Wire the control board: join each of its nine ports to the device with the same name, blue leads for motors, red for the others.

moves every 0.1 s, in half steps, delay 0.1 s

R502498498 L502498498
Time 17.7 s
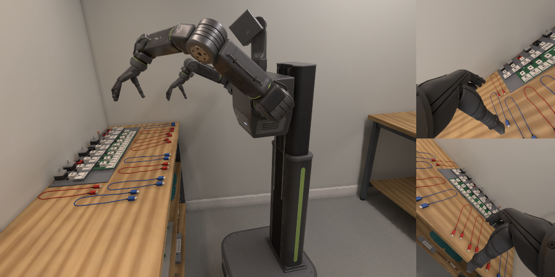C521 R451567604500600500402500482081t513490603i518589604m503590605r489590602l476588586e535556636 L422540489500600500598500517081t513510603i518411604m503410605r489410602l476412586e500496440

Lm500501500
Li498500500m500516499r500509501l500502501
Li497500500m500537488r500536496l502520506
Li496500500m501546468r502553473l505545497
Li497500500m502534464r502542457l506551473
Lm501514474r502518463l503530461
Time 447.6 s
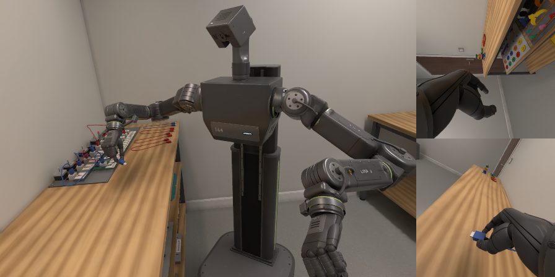C521 R408597473519598489474494404006t513527604i513554605m506537556r492535550l482534545e434576566 L543596328527571435584515552017t513481604i513440605m505463562r492466556l482467550e616582403

B482492446
B488494461
B494497481
hold
hold
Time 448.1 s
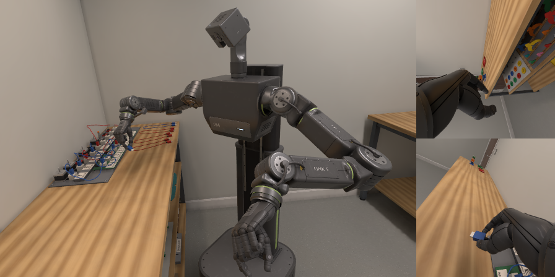C521 R406597504517598486459494409006t513527604i513554605m506537556r492535550l482534545e447575590 L516596338516571431592515537017t513481604i513440605m505463562r492466556l482467550e599582400

hold
hold
hold
R492484511502496512500
R481468519504490523500
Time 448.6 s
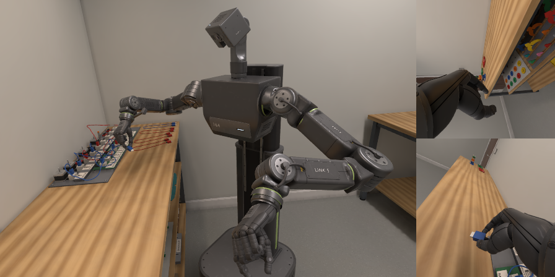C521 R406597502517598486459494409006t513527604i513554605m506537556r492535550l482534545e447575590 L516596337516571431591515537017t513481604i513440605m505463562r492466556l482467550e600582400

R471450528508486536500
R466444533509484542500
R462442536511482546500
R459446538511482546500
R457458541511482546500
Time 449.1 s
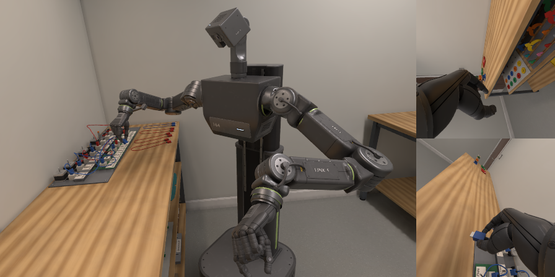C521 R400589507496599491469490406006t513527604i513554605m506537556r492535550l482534545e447575590 L516596337516571431591515537017t513481604i513440605m505463562r492466556l482467550e600582400

R454472543511482546500
R449492548510482548500
R445508552510482548500e531518509
R438528555510482548500
R436544558512482549500
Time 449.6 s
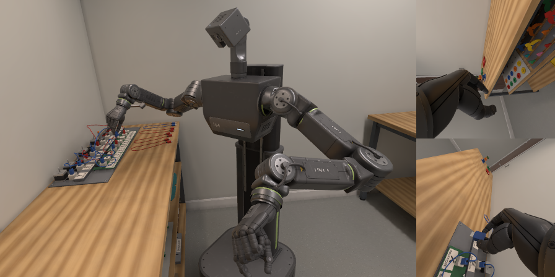C521 R389584516465594495484489402006t513527604i513554605m506537556r492535550l482534545e450578591 L516596337516571431591515537017t513481604i513440605m505463562r492466556l482467550e600582400

R433558560512482549500
R433566562512482549500t501506499i500495499m500500501
R433570562511484546500i501494498
R436574558509484544500t501508498i501493498m500500499r499500499l500501499
R447578548508488536500i501492498
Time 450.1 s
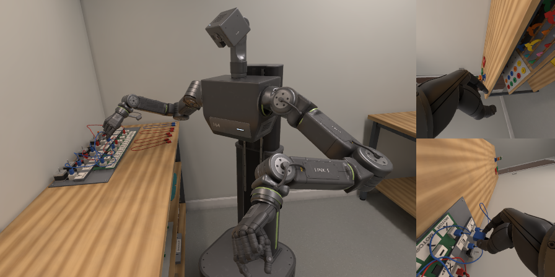C521 R375594528437578495500494400006t513527605i513554605m506537556r492535550l482534545e458584591 L516596337516571431591515537017t513481604i513440605m505463562r492466556l482467550e600582400

R462582534506490527500t501510497i501491497m500500498r500501498l500501499
R481578519503494517500m500501498l500501499
R492568509e515520492
R499548504l500500499
R502528502t501506498i501494498
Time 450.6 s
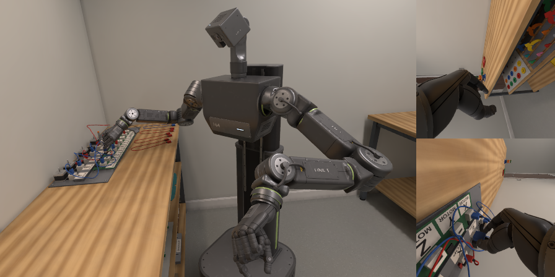C521 R366609534425566493508498400006t513528604i513554605m506538553r492536548l481535544e462591589 L516596337516571431591515537017t513481604i513440605m505463562r492466556l482467550e600582400

Rt501503499i501496499m500499501l501499500
Rm500499502r500499501l501499501
Rm500499502r500499502l501499502
Rm500500502
hold
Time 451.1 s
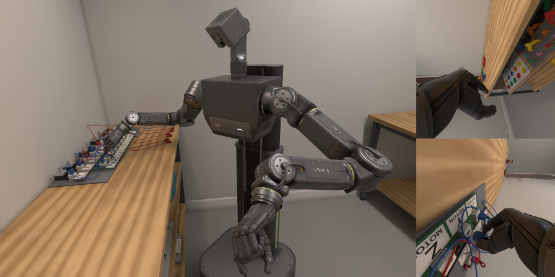C521 R366613534425566493507498400006t513527604i513554605m506537555r492535549l482534545e463592589 L516596337516571431591515537017t513481604i513440605m505463562r492466556l482467550e600582400

hold
R501500496500502498500
R497502493499502496500
R497504493
R498504498
R502506500
R502508502
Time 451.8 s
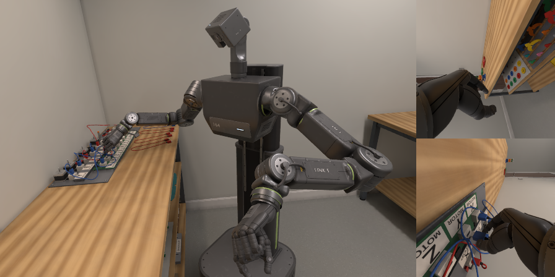C521 R366614533426567494507498400006t513527604i513554605m506537556r492535550l482534545e462592588 L516596337516571431591515537017t513481604i513440605m505463562r492466556l482467550e600582400

R502508500
R502506500
R502506502500490500500
R501504504500482500500
R502504502500492500500
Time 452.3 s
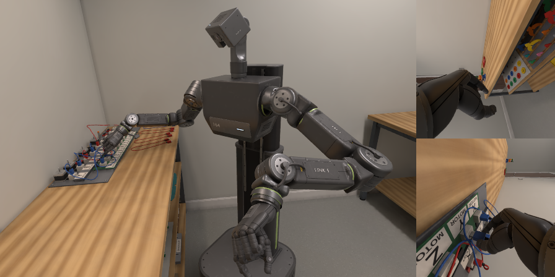C521 R366615533426567492509498400006t513527604i513554605m506537556r492535550l482534545e462592588 L516596337516571431591515537017t513481604i513440605m505463562r492466556l482467550e600582400

R502504500500510500500t500505499i500495499r500500501
R502504498500526500500t501507499i501494499r499500500
R503502496500530500500t501507498i501493498m500500499
R502502498500514500500t502508498i501492498m500500498r500501498l500501499
R500500500500498500500t502509497i501491497
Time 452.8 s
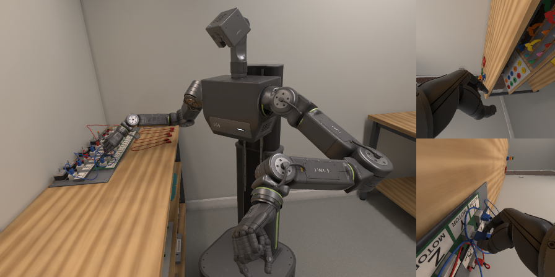C521 R366616533426567497502498400006t512527605i513554605m506537556r491535550l482534545e463592588 L517596337516571431591515537017t513481604i513440605m505463562r492466556l482467550e600582400

R500500502500490500500t503510497m500501498r500501498l500501498
hold
hold
hold
hold
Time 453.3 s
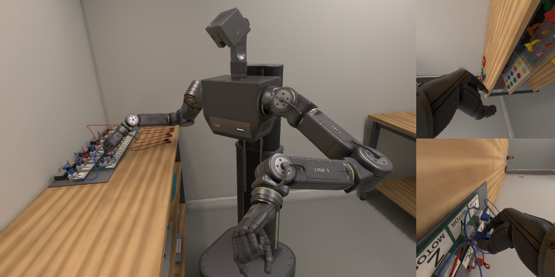C521 R366616533426567496504498400006t512527604i513553604m506538553r491536548l482535543e463592588 L516596337516571431591515537017t513481604i513440605m505463562r492466556l482467550e600582400

R500500502500498500500
R500498502500496500500
R500496502
R502494502
R502494502t502507498i501494499
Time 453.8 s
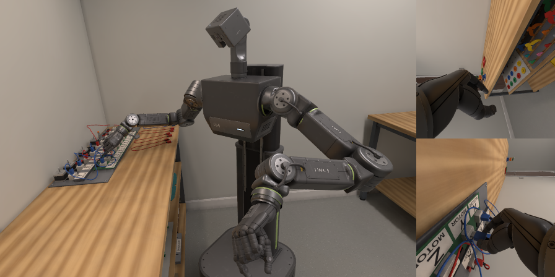C521 R366616533426567494506498400006t513527604i513553604m506538553r491536548l482535543e462592588 L516596337516571431591515537017t513481604i513440605m505463562r492466556l482467550e600582400

R502494502t501504499i500497500m500499501l500500501
Rm500499502r500499501l500499502
R502496500m500499502r500499502
Rt500503499m500500502r500499502
hold
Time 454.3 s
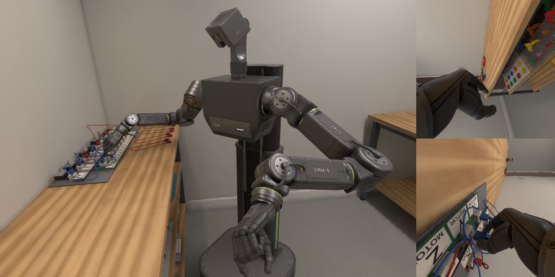C521 R366615533426567494506498400006t514527604i513555605m506537555r492535549l482534545e462591589 L516596337516571431591515537017t513481604i513440605m505463562r492466556l482467550e600582400

hold
R506498503501496506500
R507500505504496511500
R507500505504496511500
R505502505t500504499i501495498m499500501r500500501l501500501
